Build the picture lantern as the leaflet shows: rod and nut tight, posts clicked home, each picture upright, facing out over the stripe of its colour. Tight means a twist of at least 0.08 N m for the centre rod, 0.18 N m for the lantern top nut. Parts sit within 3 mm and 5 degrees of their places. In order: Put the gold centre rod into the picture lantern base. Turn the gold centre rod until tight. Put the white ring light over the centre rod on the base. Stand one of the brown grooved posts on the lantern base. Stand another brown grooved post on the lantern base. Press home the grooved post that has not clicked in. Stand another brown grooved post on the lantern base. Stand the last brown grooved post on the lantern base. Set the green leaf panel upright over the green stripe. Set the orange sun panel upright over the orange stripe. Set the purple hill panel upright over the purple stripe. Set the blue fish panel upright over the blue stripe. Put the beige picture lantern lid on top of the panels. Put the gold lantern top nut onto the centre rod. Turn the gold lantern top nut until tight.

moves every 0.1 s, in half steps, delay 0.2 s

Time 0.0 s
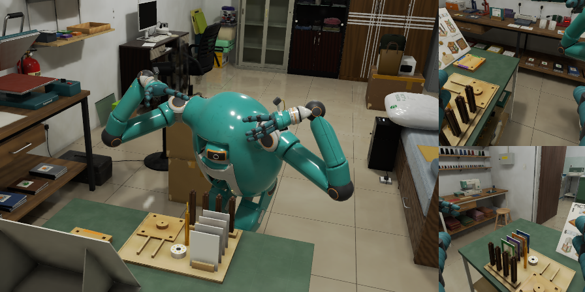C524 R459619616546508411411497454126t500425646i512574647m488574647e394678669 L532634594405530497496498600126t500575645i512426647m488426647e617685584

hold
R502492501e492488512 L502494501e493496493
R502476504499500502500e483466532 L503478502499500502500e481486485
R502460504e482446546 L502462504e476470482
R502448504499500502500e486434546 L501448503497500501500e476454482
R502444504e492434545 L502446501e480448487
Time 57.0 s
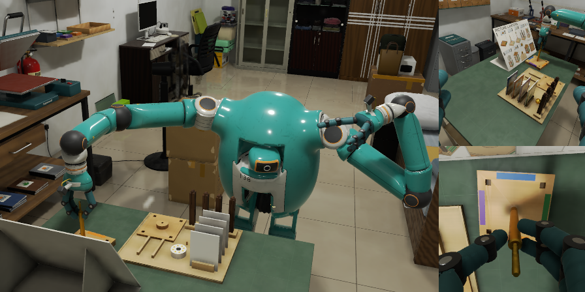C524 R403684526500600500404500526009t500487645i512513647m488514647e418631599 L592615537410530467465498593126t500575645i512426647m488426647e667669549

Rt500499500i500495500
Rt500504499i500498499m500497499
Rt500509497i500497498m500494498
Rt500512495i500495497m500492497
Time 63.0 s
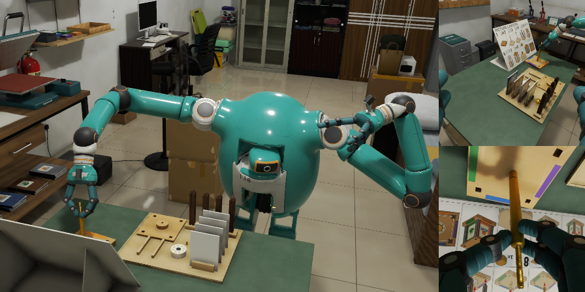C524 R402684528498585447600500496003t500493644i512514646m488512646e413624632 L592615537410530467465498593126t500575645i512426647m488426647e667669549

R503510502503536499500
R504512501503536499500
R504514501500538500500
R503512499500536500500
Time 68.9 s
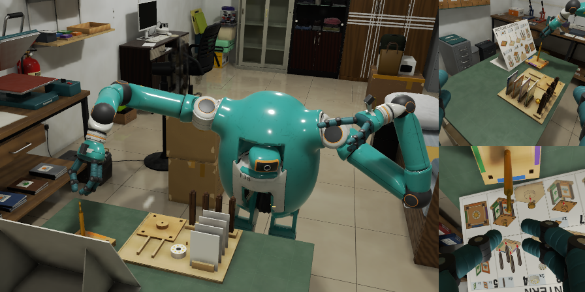C524 R405661528477585453590500455021t500480646i512518646m488519646e414618630 L592615537410530467465498593126t500575645i512426647m488426647e667669549

R589494496506466499500
R600506497506460499500
R606512496506458499500
R609516495506456499500e499510468
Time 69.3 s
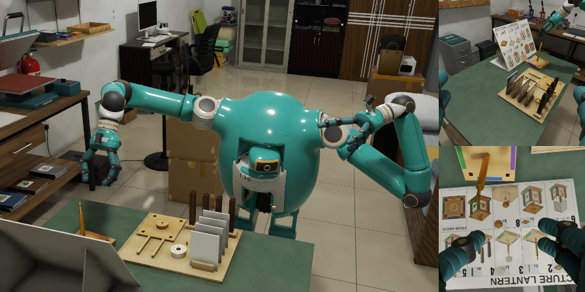C524 R420654527487587452597500474057t500462646i512536647m488536646e414617628 L592615537410530467465498593126t500575645i512426647m488426647e667669549

R610516494507456500500e500510460
R610516494507456500500e502516451
R609516495507458500500e504522443
R603526496507460500500
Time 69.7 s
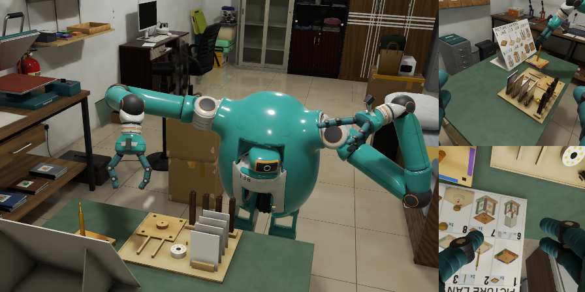C524 R444657526503589454600501507059t500461646i512537646m488537646e414619621 L592616537410530467465498593126t500575645i512426647m488426647e667669549

R594536495504462501500
R577552496504470501500
R555562496502478501500
R535572497502486501500
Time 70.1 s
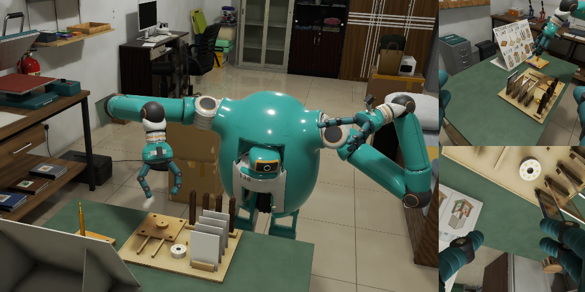C524 R467663526516591461593500538059t500461646i512537646m488537646e416625608 L592615537410530467465498593126t500575645i512426647m488426647e667669549

R520572499501492498500
R509558501
R502540501500500500500
R500522500
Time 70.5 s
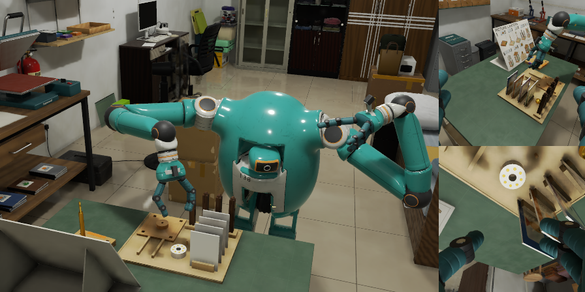C524 R476678525520592465587500549059t500461646i512537646m488537646e417633602 L592615537410530467465498593126t500575645i512426647m488426647e667669549

hold
hold
hold
hold
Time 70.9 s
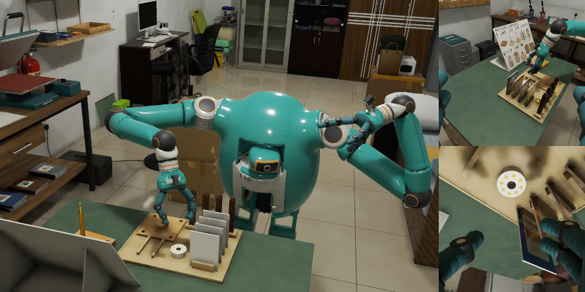C524 R477683525520592465587500549059t500461646i512537646m488537646e417636602 L592615537410530467465498593126t500575645i512426647m488426647e667669549

hold
R498498499
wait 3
R500514500
R501532498
R501552498
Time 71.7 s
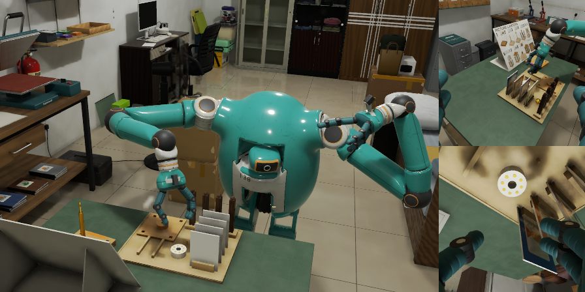C524 R476683525520592465587500549059t500461646i512537646m488537646e417636602 L592615537410530467465498593126t500575645i512426647m488426647e667669549

R500568500
R500576500e501530503
R500574500
R500566500
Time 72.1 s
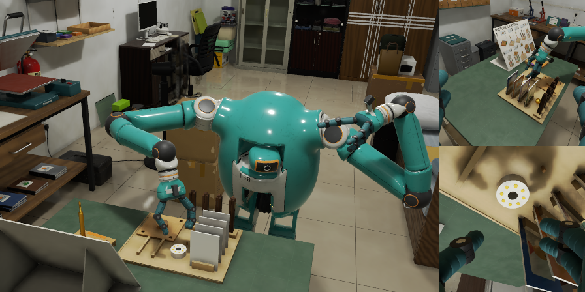C524 R477694525520592465587500549059t500461646i512537646m488537646e417641603 L592615537410530467465498593126t500575645i512426647m488426647e667669549

R500554500t500504500i500496500m500496500
R500540500t500503500i500498500m500498500
R500526500t500508499i500494500m500494500
R500512500t500502500i500498500m500498500
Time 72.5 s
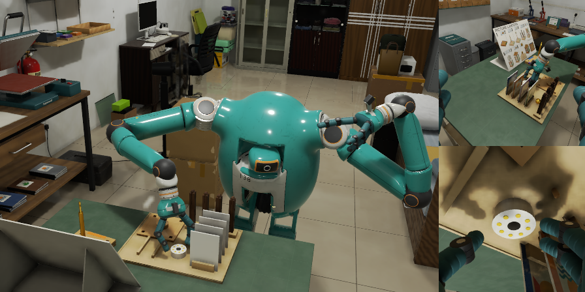C524 R477708525520592465587500549057t500462646i512536646m488537646e418648603 L592615537410530467465498593126t500575645i512426647m488426647e667669549

Rt500508499i500494499m500494499
Rt500499500i500500501m500499500
R500502500t500503500i500497500m500497500
Rt500499500i500495500m500496500
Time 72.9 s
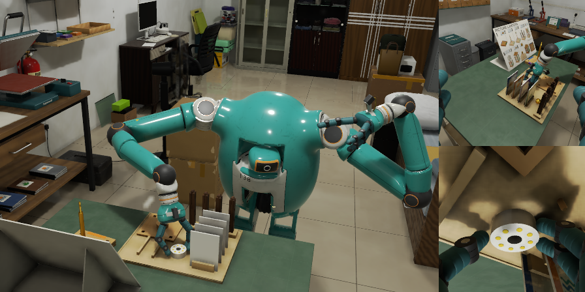C524 R477712525520591465587500549047t500468645i512532646m488533646e418649603 L592615537410530467465498593126t500575645i512426647m488426647e667669549

hold
Ri500495500m500501500
Ri500495500
hold
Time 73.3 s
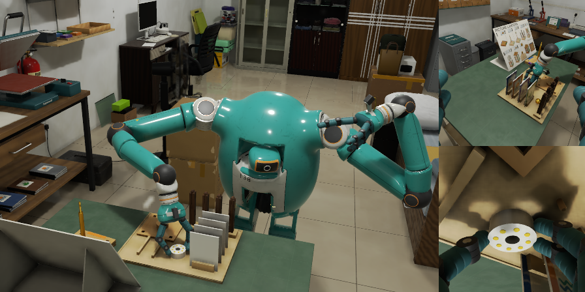C524 R477712525520591465587500549044t500468645i512530647m488530646e418650603 L592615537410530467465498593126t500575645i512426647m488426647e667669549

Ri500495500
hold
Rt500499500i500494499
hold
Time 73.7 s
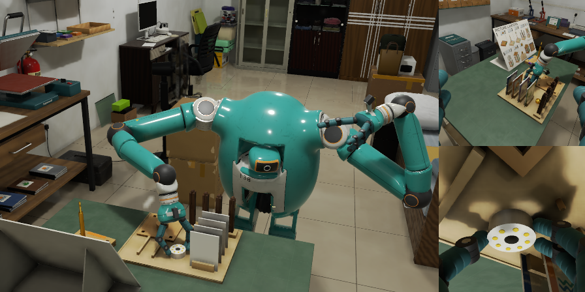C524 R477712525520592465587499549045t500468645i512529647m488531646e418650603 L592615537410530467465498593126t500575645i512426647m488426647e667669549

Rt500503500i500496499m500498500
Rt500510498i500493498m500493499
Rt500515497i500488497m500489498
Rt500514497i500486497m500490498
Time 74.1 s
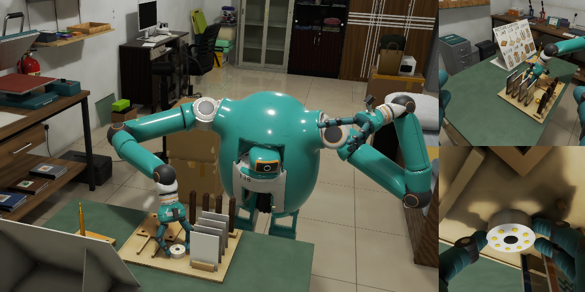C524 R477712525520592465587499549045t500467645i512528647m488531646e418650603 L592615537410530467465498593126t500575645i512426647m488426647e667669549

Rt500514497i500485497m500490498
Rt500514496i500484496
Rm500490498
hold
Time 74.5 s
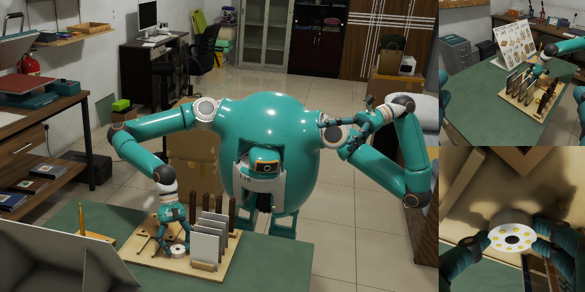C524 R477712525520592465587500549040t500471645i512528646m488528646e418650603 L592615537410530467465498593126t500575645i512426647m488426647e667669549

hold
R500484500
R498462499
R496436499
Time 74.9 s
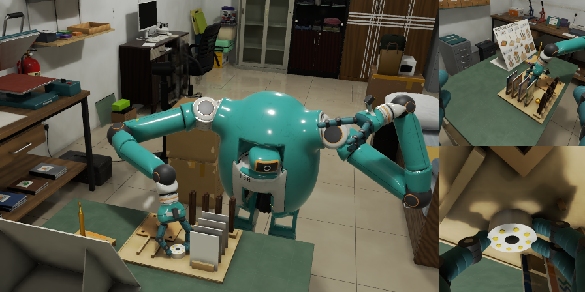C524 R477712525520592465587500549040t500471645i512528646m488528646e418650603 L592615537410530467465498593126t500575645i512426647m488426647e667669549

R487416501500504500500
R472406503500512500500e489442517
R453406502500520500500e488438526
R433418503500528500500
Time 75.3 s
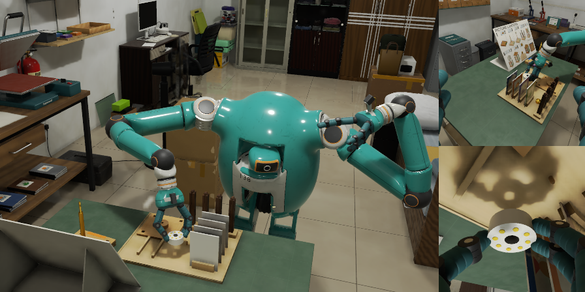C524 R474696525519591464589500546040t500470645i512527646m488528646e417643604 L592615537410530467465498593126t500575645i512426647m488426647e667669549

R417432502500534500500
R405442502500538500500
R401452504500542500500
R398456505500542500500
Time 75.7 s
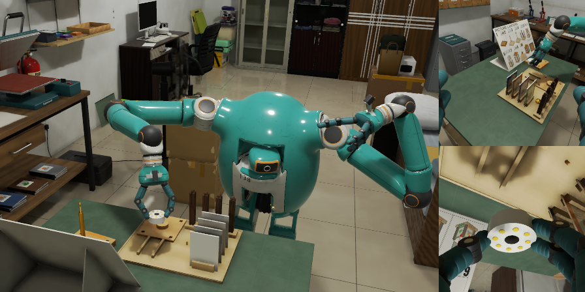C524 R458679526510591461597500525040t500470645i512527646m488528646e415631611 L592615537410529467465498593126t500575645i512426647m488426647e667669549

R398456505502542501500
R400456503502542501500
R400456503500542500500
R398456502500542500500
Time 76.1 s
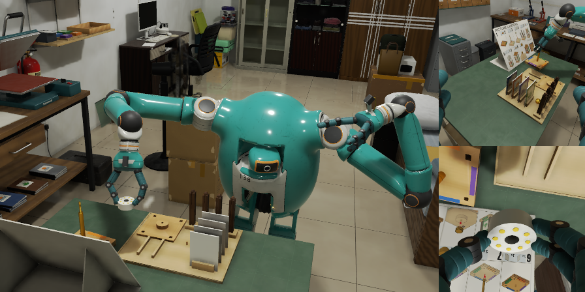C524 R436669527497592460600500493040t500470645i512527646m488528646e414624620 L592615537410530467465498593126t500575645i512426647m488426647e667669549

R402458502499540502500
R415466501501536503500e502488497
R430478501502530501500
R448502502500522500500
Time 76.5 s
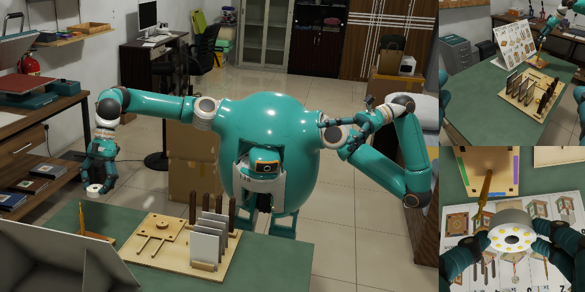C524 R413660527485592463593500463040t500470645i512527646m488528646e414621622 L592615537410530467465498593126t500575645i512426647m488426647e667669549

R466526501500514500500
R483534501499508502500
R496532499
R500520500
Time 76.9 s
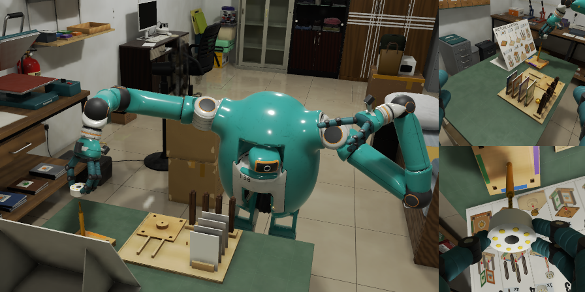C524 R403661528480592466586500449040t500470645i512527646m488528646e414621621 L592615537410530467465498593126t500575645i512426647m488426647e667669549

R500506500
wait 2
R501508498501500498500
R502520497
R501532498
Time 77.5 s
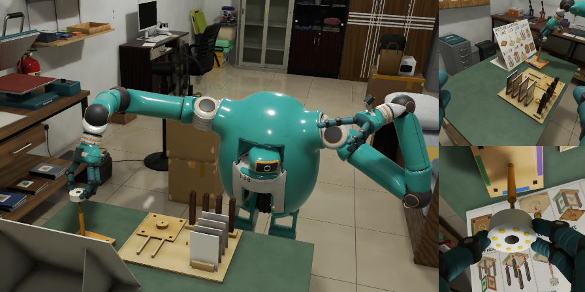C524 R403665528479591465586501449040t500470645i512527646m488528646e414622622 L592615537410530467465498593126t500575645i512426647m488426647e667669549

R500538500
R500538500
R502532501
R503518499
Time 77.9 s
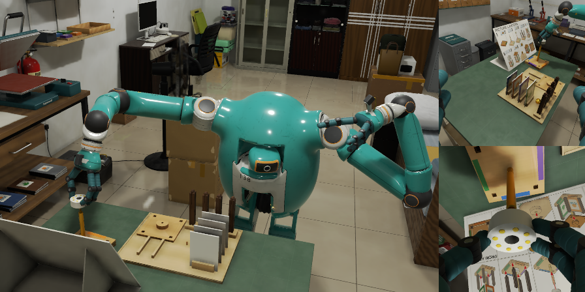C524 R403671527479592466586500449040t500470645i512527646m488528646e414624622 L592615537410530467465498593126t500575645i512426647m488426647e667669549

R500506500
hold
hold
R500500500
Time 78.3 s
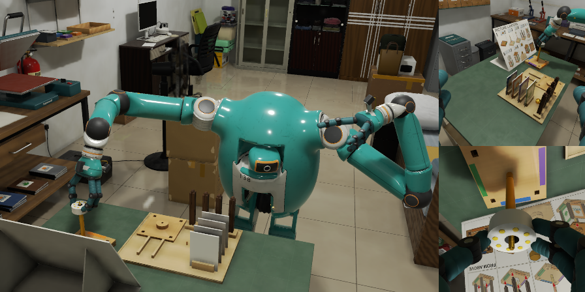C524 R403676527479592466586500449040t500470645i512527646m488528646e413625622 L592615537410530467465498593126t500575645i512426647m488426647e667669549

R500502500
R500504500503500499500
R500508500
R500510500500500500500
R500512500
R500510500
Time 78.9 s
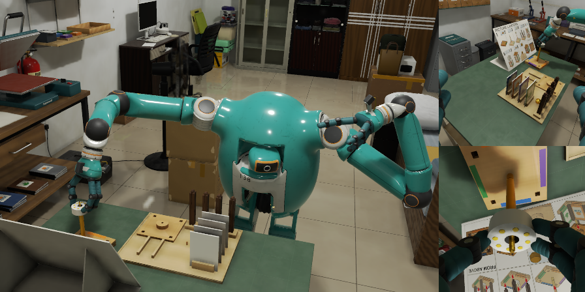C524 R403677527480592467586501449040t500470645i512527646m488528646e413625621 L592615537410530467465498593126t500575645i512426647m488426647e667669549

hold
hold
hold
R500518500
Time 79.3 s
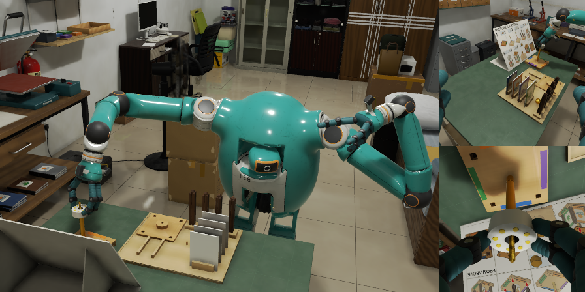C524 R403679527480592467586501449040t500470645i512527646m488528646e413626621 L592615537410530467465498593126t500575645i512426647m488426647e667669549

R498536499
R500550500
R500554500
R500558500
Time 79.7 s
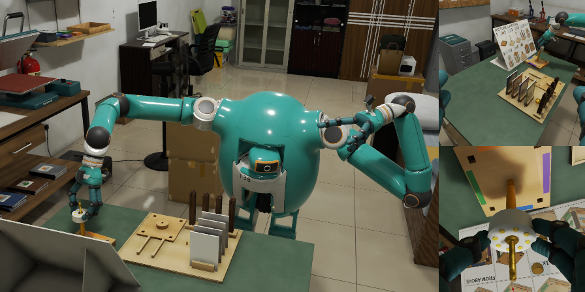C524 R403684527479592467586501449040t500470645i512527646m488528646e413627621 L592615537410530467465498593126t500575645i512426647m488426647e667669549

R500556500
R500556500
R500556500
R500550500
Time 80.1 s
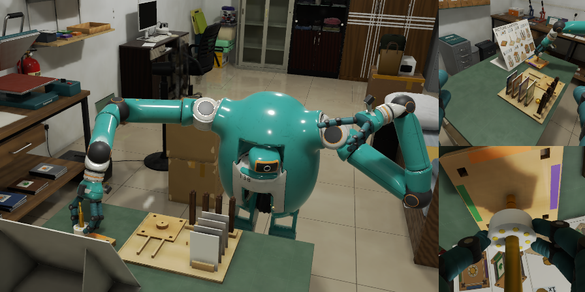C524 R403697527480592467586501449040t500470645i512527646m488528646e413632621 L592615537410530467465498593126t500575645i512426647m488426647e667669549

R500540500e501510491
R500528500
R500518500
hold
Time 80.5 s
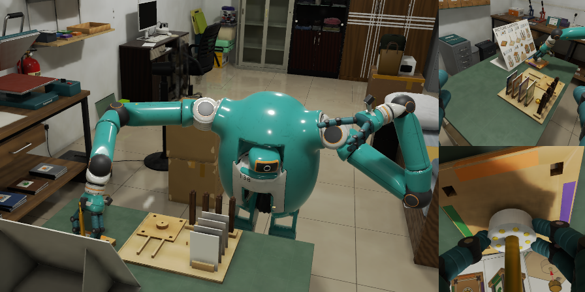C524 R403707527480592467586501449040t500470645i512527646m488528646e413636619 L592615537410530467465498593126t500575645i512426647m488426647e667669549

R500504500t500511497i500489497m500493498
Rt500504499i500496499m500498499
Rt500499500i500501500m500501500
Rt500498500i500502500m500502500
Rt500497500i500503500m500503500
Rt500496500i500505500m500504500
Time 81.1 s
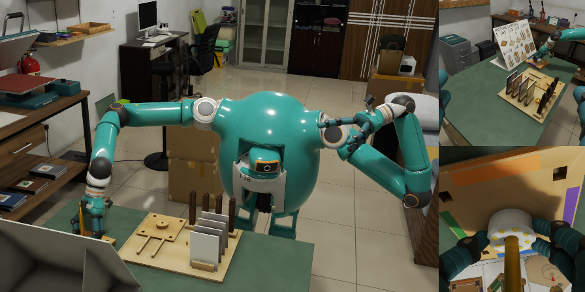C524 R403709527480592466586500449043t500469645i512528646m488529646e413637619 L592615537410530467465498593126t500575645i512426647m488426647e667669549

hold
Rt500499500i500505500
Ri500504501
Rm500501500
Ri500503501
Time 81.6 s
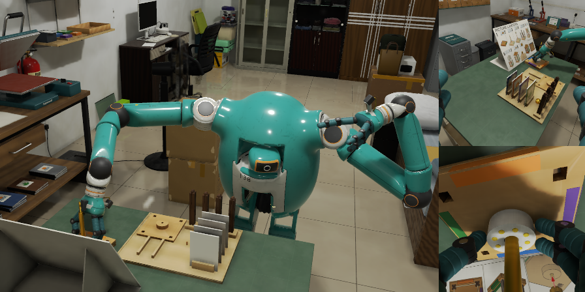C524 R403709527480592467586500449051t500465645i512533646m488533646e413637619 L592615537410530467465498593126t500575645i512426647m488426647e667669549

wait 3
Re501480496
Re502466489
Re502468489
Re502472489
Ri500501500e503472488
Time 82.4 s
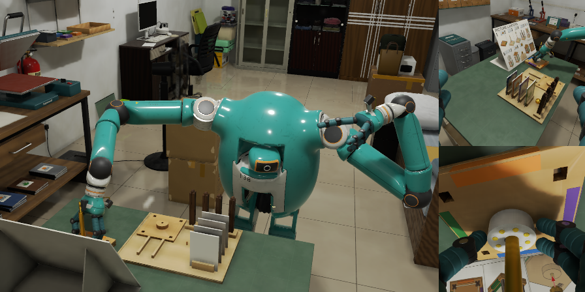C524 R403709527480592466586500449051t500465645i512533647m488533646e413633618 L592615537410530467465498593126t500575645i512426647m488426647e667669549

Re504474491
Re505472489
Re505474489
Re505476489
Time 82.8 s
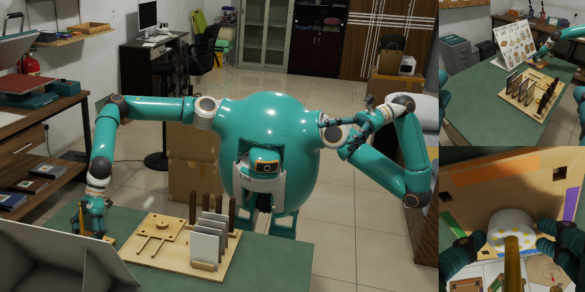C524 R403709527480592466586500449051t500465645i512534647m488533646e414627616 L592615537410530467465498593126t500575645i512426647m488426647e667669549

Ri500500501e506474487
Re507474486
R501500498e507476486
Ri500499500e508474484
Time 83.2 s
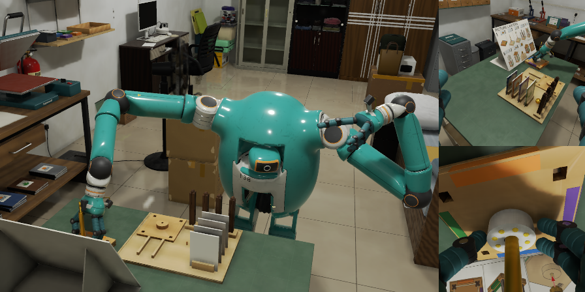C524 R403709527480592466586500449051t500465645i512534646m488533646e415621614 L592616537410530467465498593126t500575645i512426647m488426647e667669549

Re508476484
Re509476482
Re509478487
hold
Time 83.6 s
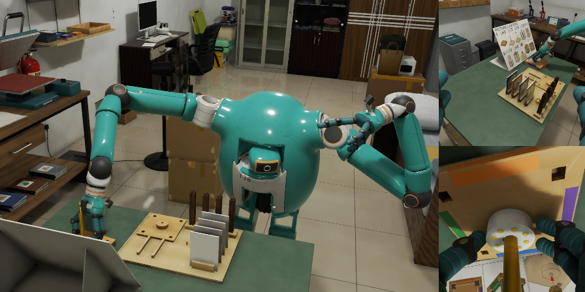C524 R403709527480592466586500449051t500465645i512533647m488533646e417615610 L592616537410530467465498593126t500575645i512426647m488426647e667669549

hold
Ri500501500
hold
Ri500502500
R500492500
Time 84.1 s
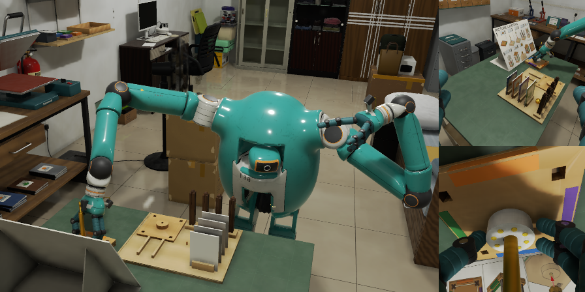C524 R403709527480592467586500449051t500465645i512533647m488533646e418613609 L592615537410530467465498593126t500575645i512426647m488426647e667669549

R500474500
R498446499m500501500
R500418500
R502400501m500501501
R502390501t500499501e505468532
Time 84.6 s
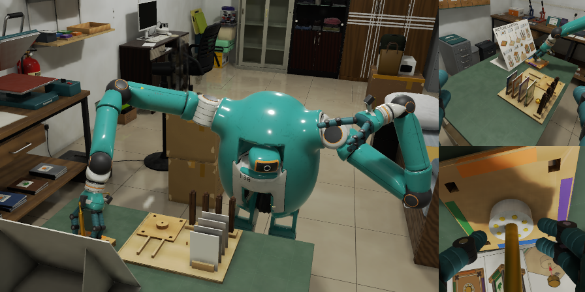C524 R403702527480592467586500449052t500465645i512535647m488533646e418611611 L592615537410530467465498593126t500575645i512426647m488426647e667669549

R508388503504494498500t500499500
R521394509509486497500
R538412515516476494500t500509500i500491500m500491500
R555430522523464491500t500502500i500499500m500498500
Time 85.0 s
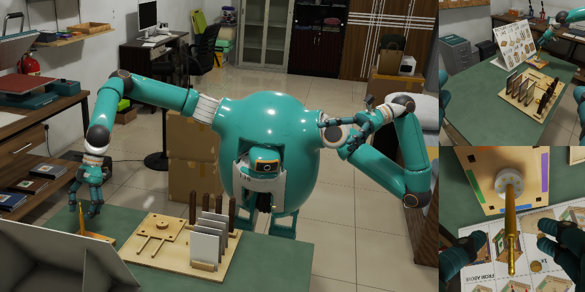C524 R404679528481592467587500450053t500464646i512535647m488534647e419604619 L592615537410529467465498593126t500575645i512426647m488426647e667669549

R572452529531454489500t500507499i500495499m500495499
R585472530537446491500t500505500i500495500m500494500
R592486532539442495500i500495500m500495500e518476459
R593492533540440500500t500504500i500496500m500496500
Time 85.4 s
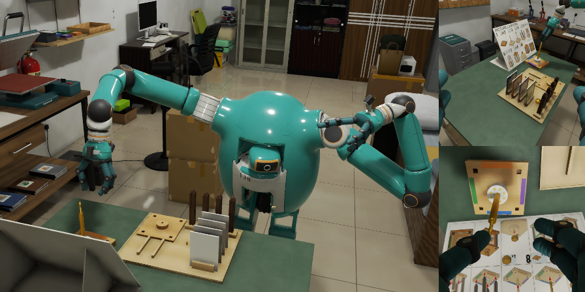C524 R416663533494598479597501474044t500469645i512531647m488530647e420601619 L592615537410530467465498593126t500575645i512426647m488426647e667669549

R592492535541442503500
R595492534539442507500t500508498i500493499m500493499
R597496535538442511500t500502500i500499500m500498500
R595496537538442515500t500506499i500495499m500495499
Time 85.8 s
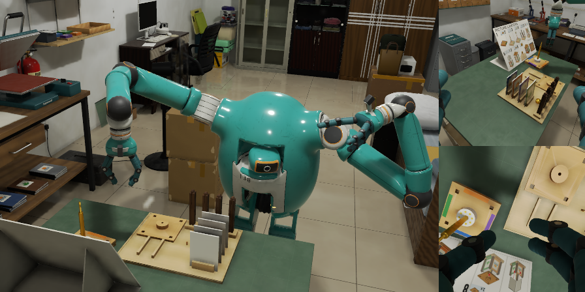C524 R436660541498600508598501519033t500475645i512526646m488525647e424596610 L592615537410530467465498593126t500575645i512426647m488426647e667669549

R595494537534442520500t500497501i500501500m500502500e554466430
R595494537532442524500
R597496538530442527500i500502501
R597496538526444529500e589466424
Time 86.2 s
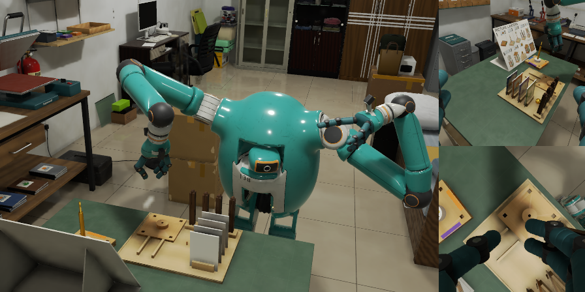C524 R456658549477593530580501560024t500480644i512522646m488521646e433589596 L592615537410530467465498593126t500575645i512426647m488426647e667669549

R593504538522446529500e610456432
R582518535516452527500e615464439
R563536528512464522500
R541556518507476514500
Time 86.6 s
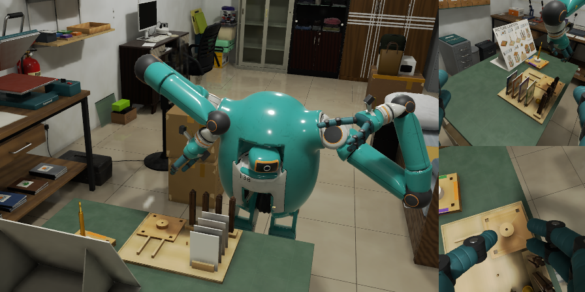C524 R477657558444578529547500588030t500476645i512524647m488523646e453581579 L592615537410530467465498593126t500575645i512426647m488426647e667669549

R522560510504484508500
R508550506
R503532502
R502514501498500499500
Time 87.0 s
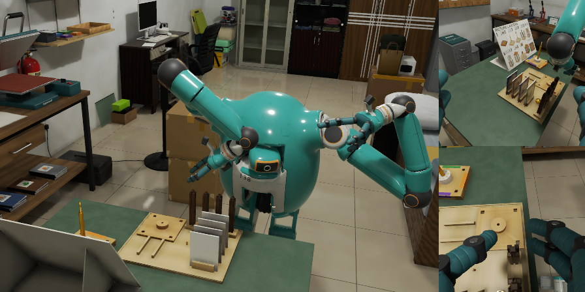C524 R487667562429568520527499596030t500476645i512524647m488523646e470583567 L592616537411530467465498593126t500575645i512426647m488426647e667669549

hold
hold
R501514496500502500500
R502530494
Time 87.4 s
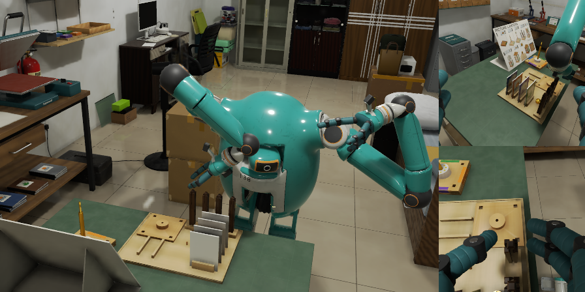C524 R487672562429568520526499597030t500476645i512524647m488523646e472586565 L592615537410530467465498593126t500575645i512426647m488426647e667669549

R501542496500502500500
R501544498t500504500i500495500m500497500
R500538500m500496500
R500528500m500496500
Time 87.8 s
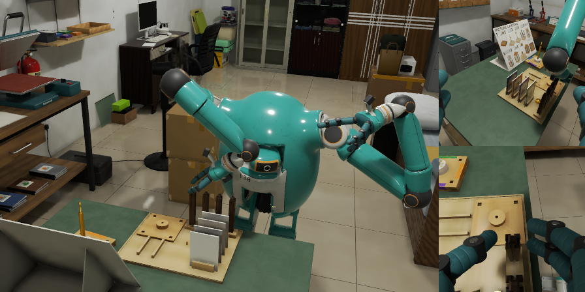C524 R487677561429568520527499596030t500476645i512524647m488523646e473590562 L592615537410530467465498593126t500575645i512426647m488426647e667669549

R500514500t500503499i500497499
R500504500t500501500i500499500
Rt500503499i500497499m500498499
Rt500502500i500497500m500498500
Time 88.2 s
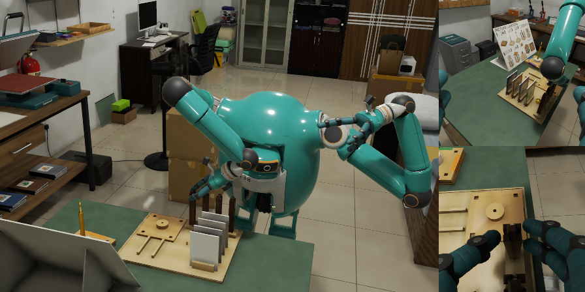C524 R487683561429568521527499596022t500480645i512519647m488519646e474594559 L592615537410530467465498593126t500575645i512426647m488426647e667669549

Rt500503501i500496501m500496501
Rt500503501i500496501m500497501
Rt500501500i500495500m500496500
Rt500502499i500498499m500498499
Rt500506498i500495498m500496499
